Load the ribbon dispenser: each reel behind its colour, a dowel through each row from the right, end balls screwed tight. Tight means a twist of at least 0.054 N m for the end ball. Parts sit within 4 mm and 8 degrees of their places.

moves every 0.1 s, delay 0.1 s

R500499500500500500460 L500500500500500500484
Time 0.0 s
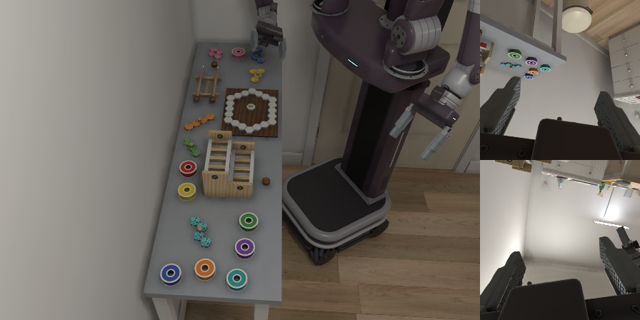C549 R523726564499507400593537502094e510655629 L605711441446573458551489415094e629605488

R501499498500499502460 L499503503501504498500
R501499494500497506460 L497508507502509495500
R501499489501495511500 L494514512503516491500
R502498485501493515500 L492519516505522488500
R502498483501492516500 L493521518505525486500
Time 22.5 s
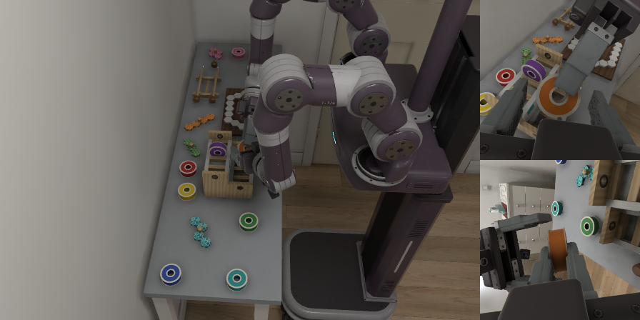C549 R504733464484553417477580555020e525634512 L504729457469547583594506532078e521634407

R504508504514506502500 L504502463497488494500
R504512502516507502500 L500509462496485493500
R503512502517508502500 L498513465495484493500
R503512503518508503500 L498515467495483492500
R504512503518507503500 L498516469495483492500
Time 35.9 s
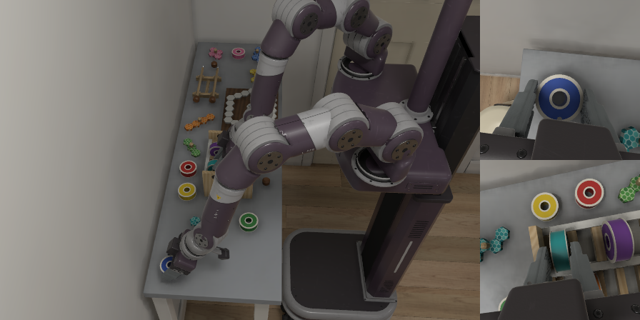C549 R483747461451587502505501600027e533634474 L454763394446583514523499597055e511654393

R529470512493496499500 L526475539506516507500
R531477514488495498500 L527479540506517508500
R528485515485494497513e520485535 L527481540506517508500
R523491513484493496500e515492535 L526482539506517508500e504495501
R517492510484493496500e506494531 L526483538506517507500
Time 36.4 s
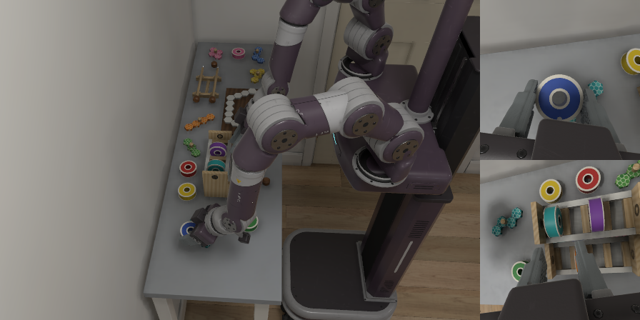C549 R496738468455587479496521598040e544623490 L466754411442574535547496588055e516645395

R512491507484493496500e497495527 L526482538506517507500
R510490505483492496500 L527482539506517508500
R509490505483492496500 L528482539506517508500
R509490505483492496500 L529482539506517508500
R508490505483492497500 L528481539506517508500
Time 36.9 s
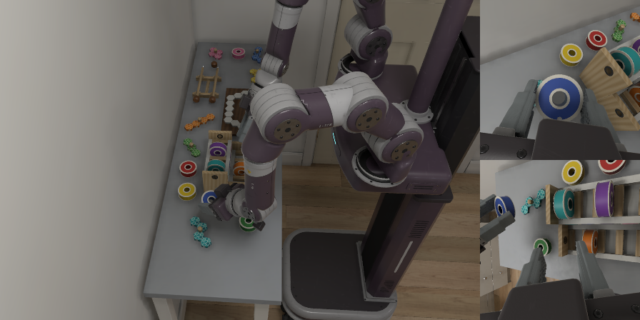C549 R501733471466577447485551584040e539621503 L481745433448561560574497568055e518642398

R507489505483492497500 L529481539506517508500
R506488505483492497500 L529481538506517508500
R506488505482492497500 L530481538506517508500
R507488505482493497500 L530482537506517507500
R506488506483493497500 L529482536506517507500
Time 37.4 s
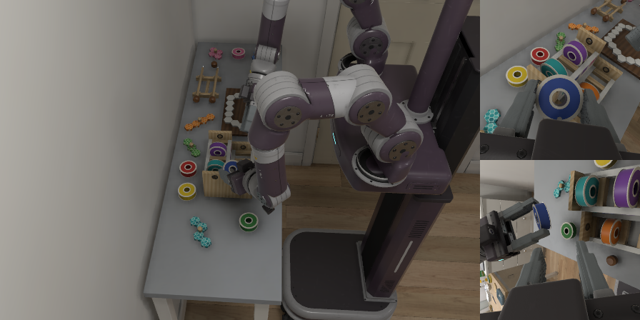C549 R504727473478559422479575562040e532625516 L496736452461549578590503543055e518639405

R505490505486493497500 L525484531505514507500
R504492504489495498500 L519488524504511505500
R503495502493497499500 L512493513503507503500
L506497505
hold
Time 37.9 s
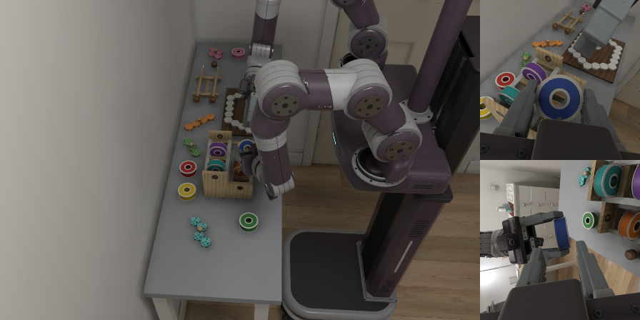C549 R505724474485548414477583550040e529629522 L503732461469543585595507531055e519639410

hold
hold
hold
R501505492501500500500
R500512483
R499517476501500500500
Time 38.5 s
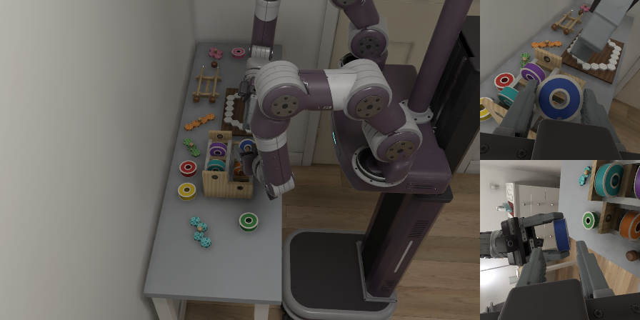C549 R505726471485549414477583551040e527631519 L503732461469543585595507531055e518639410

R498518473501500501500
R498513477501500501500
R499508485501501500460 L501499500
R500503493
R501501497
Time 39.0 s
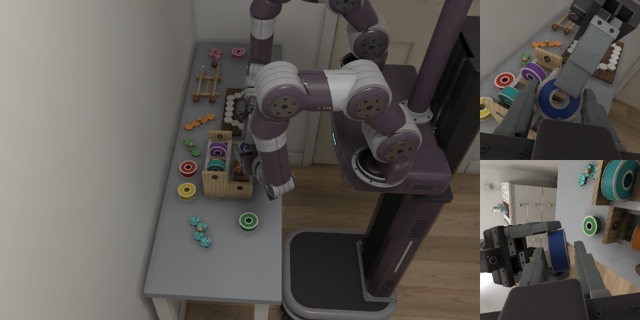C549 R504733461485550415477582552019e524636511 L503732461469543585595507531055e518639410

R501501499
R501501499
L501498501
L501498501500500500519
hold
hold
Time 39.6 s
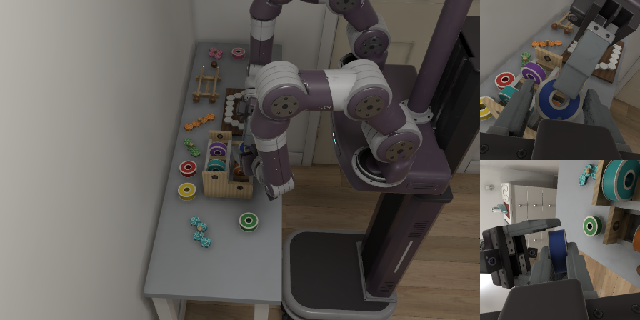C549 R504733461485550415477582552020e524636511 L503732461469543585595507531074e519639410

hold
R501499501 L502498498500500500504
R501497506502501501500 L505494490
R500495511505502501500 L508492480499498499500
R497498510510504502500 L508499474496494496500
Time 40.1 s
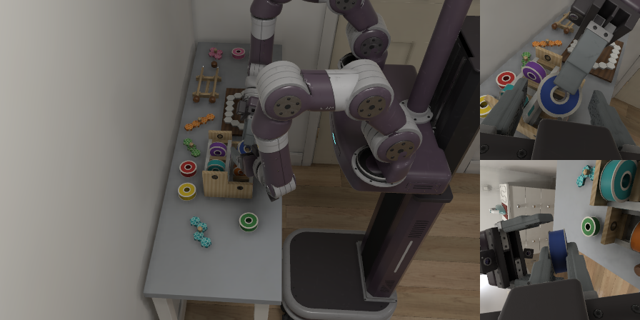C549 R504732463483553417477580555020e525634512 L504730456469544584595507532078e521637406

R495502505514506503500 L507509473493490493500
R493505503517508503500 L505516476492487491500
R492505503517508503500 L503519480491486491500
R492505504517508503500 L503521483490486491500
R493505504517508503500 L503521484490486491500
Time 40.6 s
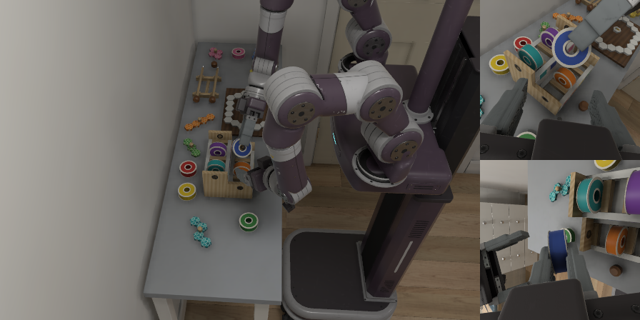C549 R499735465470572437482560578020e532626504 L506738444459560569586499552078e523636401

R493504504517508503500 L503521484490486490500
R493504504517508503500 L503521483490487490500
R492503504517508503500 L503520483490487491500
R492503504517508503500 L504520483490486491500
R494503504516507503500 L504519485491487491500
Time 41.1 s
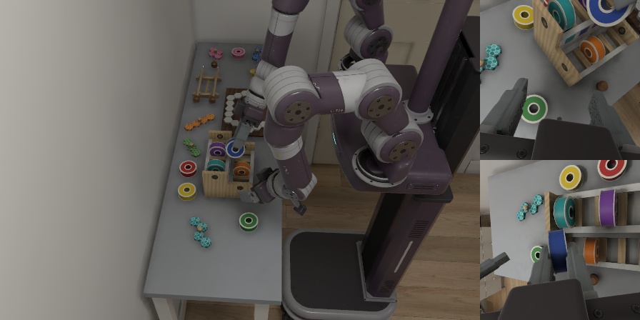C549 R495737467459585467492533594020e540623495 L507749435456576547570496571078e522638405

R495503505514506503500 L504517486491488492500
R495502504514506503500 L504517487491489492500
R495502503514507502500 L504517486491488492500
R495502504515507502500 L503517486492488492500
R496503505513506502500 L503514488493490493500
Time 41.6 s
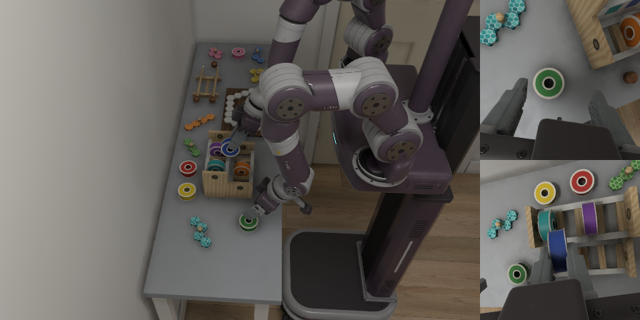C549 R492739469454588493502509600020e541623485 L509759428460588526552498585078e520641410

R498502505510504502500 L503509491494493495500
L503504496
hold
hold
hold
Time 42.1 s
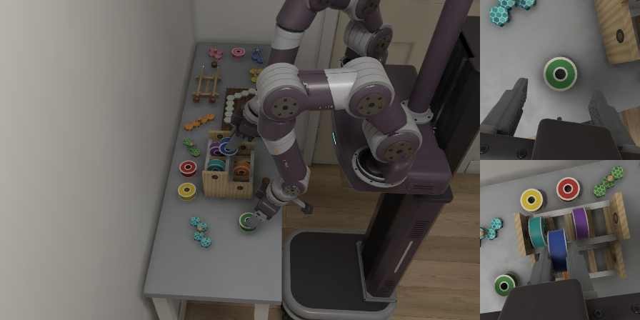C549 R491739470452588503506500600020e540624481 L509761425463591520547500588078e519642412

hold
R493504501 L495510503
R485510501 L491521506
R482517502 L487529508
R483520502 L486531508
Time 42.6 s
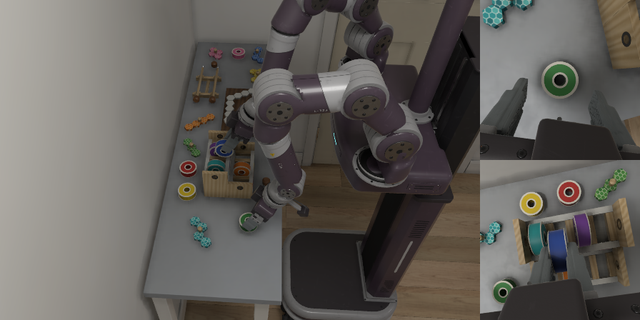C549 R486744470452588503506500600020e535628481 L505769427463591520547500588078e516649415

R488520501 L490525507
R494518500 L495515504500500500460
R498513500 L499506502500500500460
R500509501 L500502501500500500460
R501506501 L501500501500500501490
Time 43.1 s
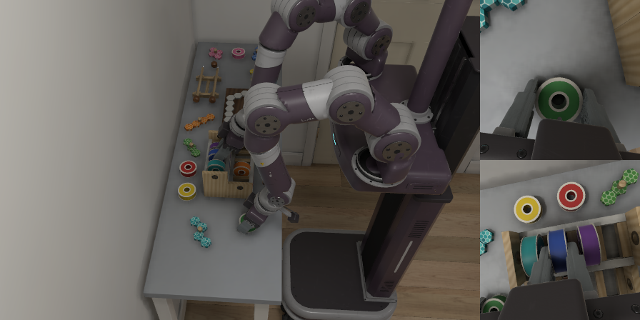C549 R482753470452588503506500600020e530637480 L502777429463591520547500588055e513657417

R501503501500500500514 L501500501500500501490
R501501501500500500507 L501500501500500500490
R501499501 L501499501500500500500
R501501501500500500504
hold
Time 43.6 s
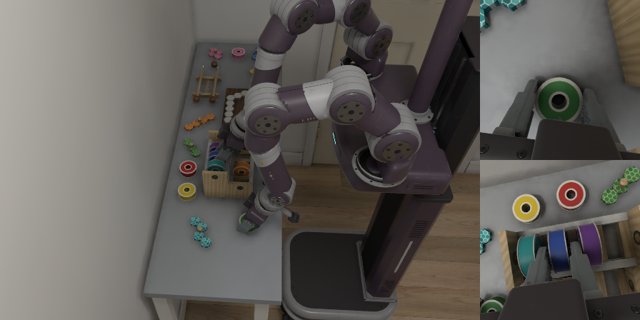C549 R482753470452588502505500600033e530637480 L502777429463591520547500588055e513657417

hold
hold
hold
hold
R501497500500500500493 L501497500
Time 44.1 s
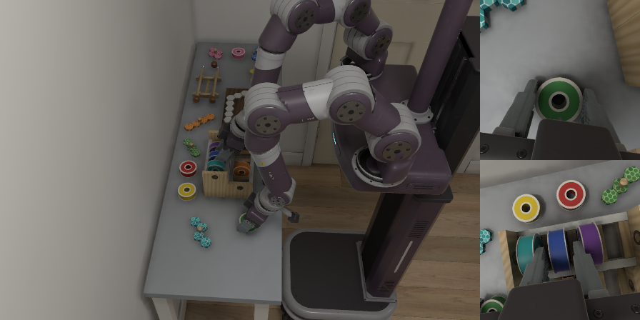C549 R482754470452588502505500600033e530637480 L502777429463591520547500588055e513657417

R503487500 L501488500
R507475500499499500500 L500478501500501501500
R511469501493497499500 L500468508503505503500
R514470501487494498500 L500464514505509505500
R513479502487494498500 L500471516505510506500
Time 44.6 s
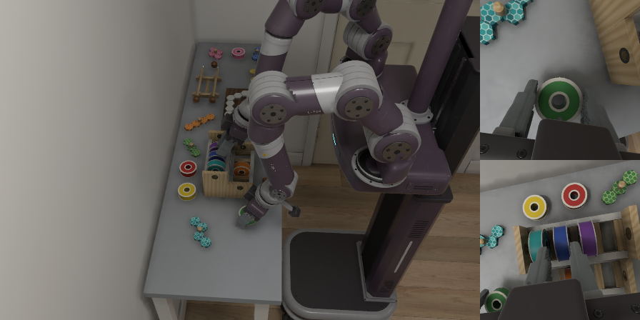C549 R486742470453588492501510600026e537627486 L502765432461588525553499585055e517646416

R510488502489495498500 L500480514505509505500
R507492502491496498500 L500486512505508504500
R507492502491496498514 L499486511505508505500
R511491502487494497500 L500482515506510506500
R514490501483492496500 L501478519508512507500
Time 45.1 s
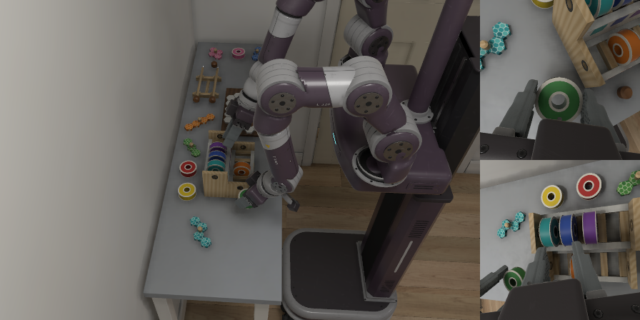C549 R490737471457586472493528596040e542624497 L502756438458582539566498575055e519641415

R516489501482492496500 L501477522509514508500
R516489502482492497500 L501477522508514508500
R515489502481492497500 L502477521508514508500
R515488503481491496500 L502477520509514508500
R515488503482491497500 L501477520509514509500
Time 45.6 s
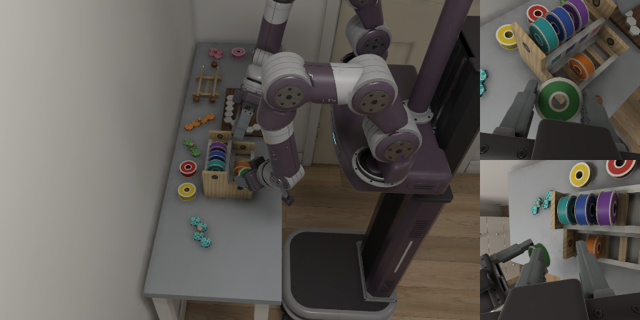C549 R498731472469574440483558580040e535622508 L502744450460569560583499556055e521636413

R514487503482492497500 L501477521508515509500
R514487503481492497500 L502477521508515508500
R514487503482492497500 L503478519508514508500
R512489503485493498500 L502482516507511507500
R509492502489495499500 L501486511505508505500
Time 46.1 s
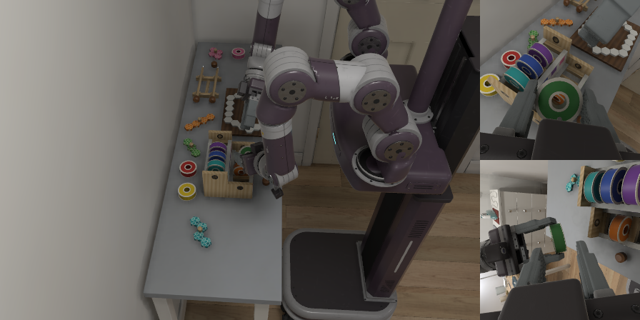C549 R505725474484552416478581554040e530627520 L503733460468554578594506534055e522633414

R505496501494497499500 L501492506503504502500
R502498500
hold
hold
hold
R500506492500500501500
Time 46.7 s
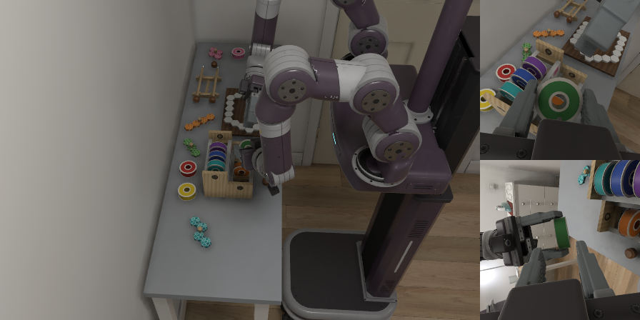C549 R506724474486549414478583551040e529628522 L503731461469552580595507532055e522633414

R499512483
R498517475500500501500
R498517472500500502500
R498514477
R499509485500500501460
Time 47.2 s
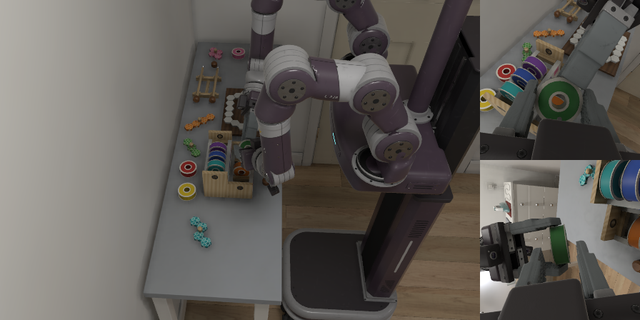C549 R504732463485549414476583551040e524636513 L503732461469552580595507532055e522633414

R500504492
hold
R501500499
hold
hold
L501499501501501500519
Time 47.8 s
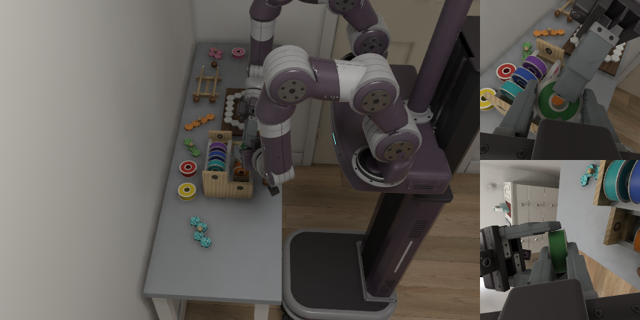C549 R504733461485548414475583551020e523637511 L503732461469553579595507532055e522633414

hold
R500500499
L501499500
L502498498500500500494
L504493491
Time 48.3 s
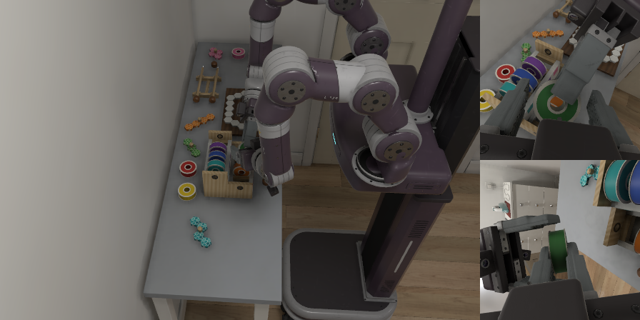C549 R504733461485549414475582551020e523637511 L503731461470552580595506531070e522633413

R502499501501501500500 L503489484499500500500
R503498507503501500500 L487494483495503499500
R504497514505502500500 L468502486491507498500
R503503517510504501500 L455509492489508497500
R503509515514506502500 L452512497489508497500
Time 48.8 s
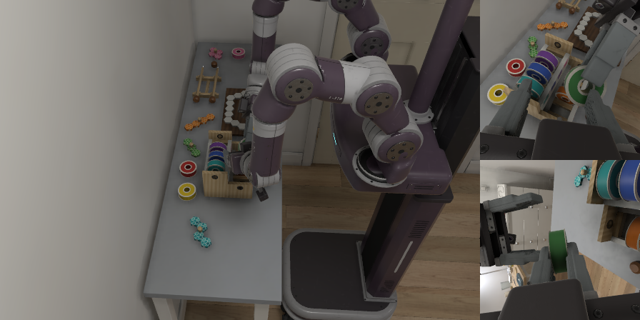C549 R505733465482555419477578558020e526633513 L492731454478561576597506523068e522630410

R504512513517507502500 L452513499489508498500
R505512513517508502500 L452514499489508498500
R505511513517508502500 L453515499488507498500
R505511513517507502500 L454518499488507498500
R505512514518507502500 L456523499488508498500
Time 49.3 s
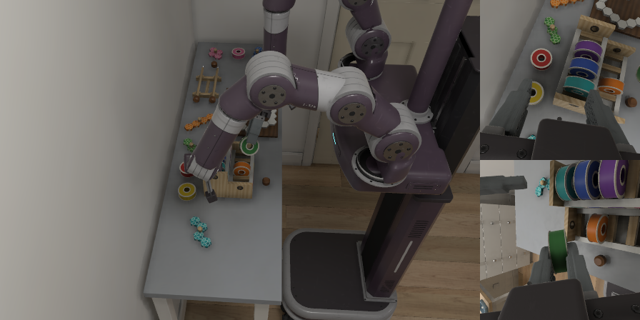C549 R506740472470575442483556581020e533628507 L467739453492576565600504507068e511640415

R504511514518507502500 L461529497489508498500
R504511514517508502500 L476537494490506498500
R504510514517508502500 L492543492492505499500
R505510514518507503500 L503539493494503500500
R505510514518507503500 L507530495496502500500
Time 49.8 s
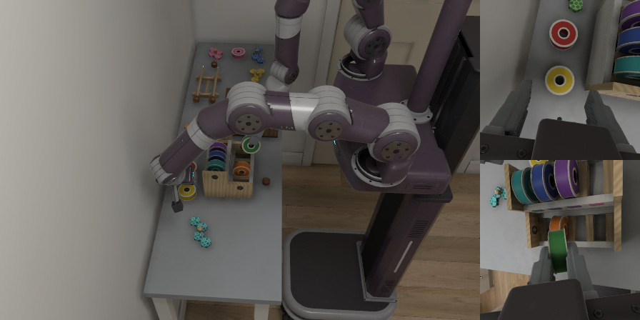C549 R508746480461587472493528596020e540627498 L456758451503585553600500495068e503660418

R505510514517508502500 L506516497
R505509514517508502500
R505507513514506502500
R504505510511504501500
R502502505507503501500
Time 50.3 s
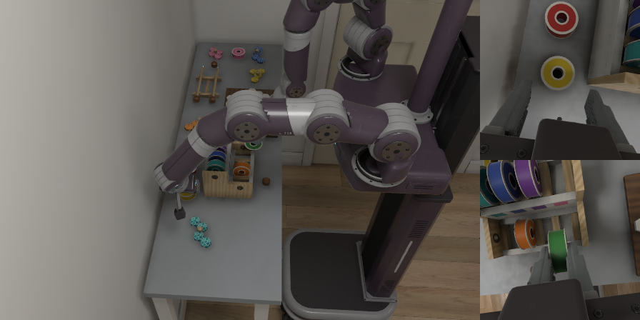C549 R510751486456590500504502600020e541630489 L457762450503586551600500494068e503663418

R502501502
R501500501
hold
hold
hold
R494504500499500500500 L500509507
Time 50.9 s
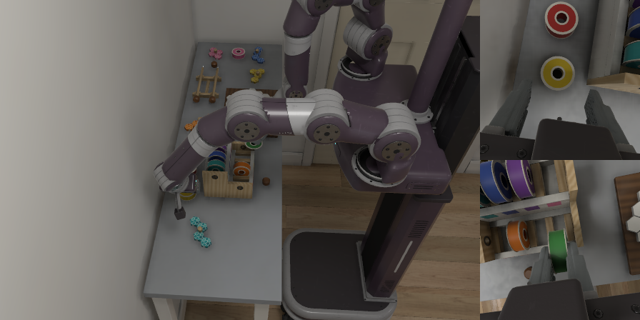C549 R510751487456590503505500600020e541630487 L457762450503586551600500494068e503663418

R486509501 L499519514
R483516502 L499526519
R483521501 L500528520
R488521501 L501523515
R494518500 L502514509499499501460
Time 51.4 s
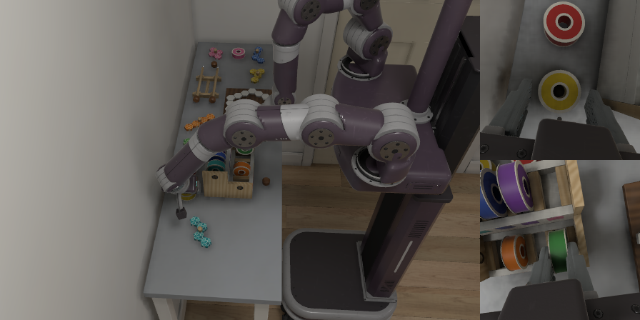C549 R502760487456590502505500600020e534639488 L456775458504586551600499494068e502675423

R498514500 L502507505500500501460
R501509500 L502502502500500500460
R501505500 L501502501500500500490
R500503500500500500514 L501502501500500500490
R500501500500500500507 L501502501500500500490
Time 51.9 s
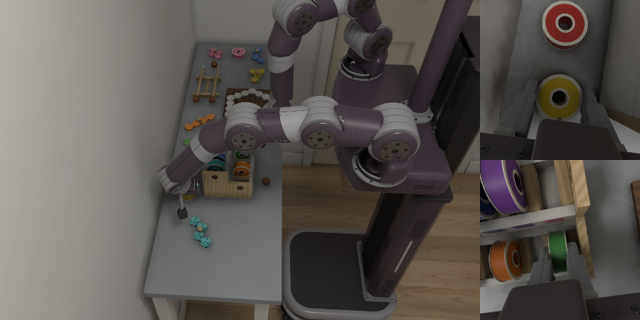C549 R502765487456590502505500600021e531644487 L456776459503586551600500494054e502677424

hold
hold
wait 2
R501497501
R503487501
R505475499499499500500 L501500501
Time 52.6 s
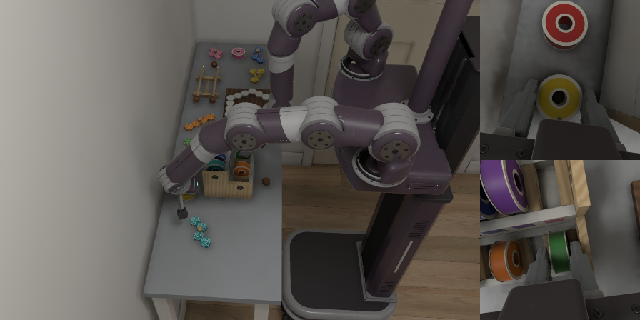C549 R502763487456590502505500600027e532642487 L456776459503586551600500494054e502677424

R505467496493497499500 L501489501
R504465493486495498500 L501475502501499500500
R504469492483493498500 L501457506504497501500
R504475492482492497513 L502447510507496502500
R503480492482492497500 L502443513511494503500
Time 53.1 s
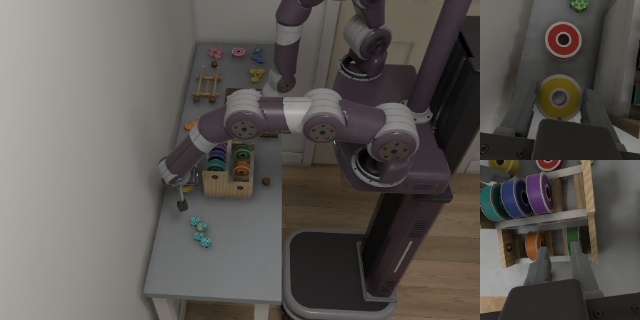C549 R504746483460588475495526597040e540628499 L457758462498582557600503500054e504662424

R502481492482492497500 L503443515514493503500
R502482491481492497500 L513448514516492503500
R503481491481492497500 L525453510517491503500
R504481491481492497500 L539464504516491503500
R504481492481492498500 L548475499515493503500
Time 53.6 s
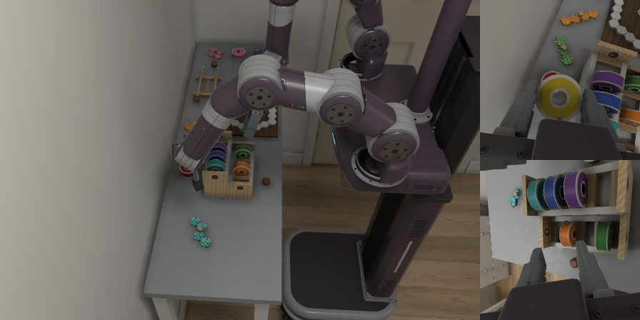C549 R504737479469578446485552584040e535624511 L466736467484566574599507516054e512640421

R503481492481492498500 L553486495513494503500
R503480492481492497500 L554492492511494502500
R503480492481492497500 L555495492511495502500
R503481493482493497500 L553496492510495502500
R502483495485494498500 L545496493509496502500
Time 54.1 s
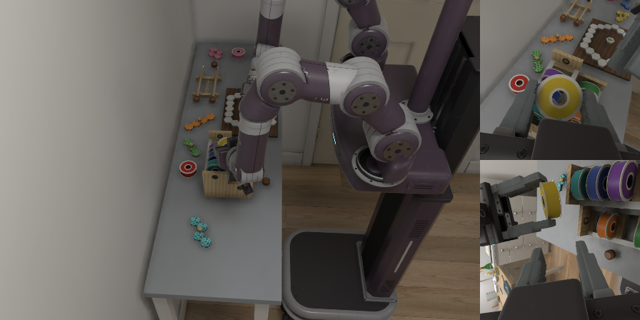C549 R505726475482555419479579558040e530627520 L496732462471548583595507529054e519636414

R502487496488495499500 L535497495507497502500e499508487
R501492497493497499500e494506505 L520498497e497506492
Re499504502 L508499499
R501499500499500500500
hold
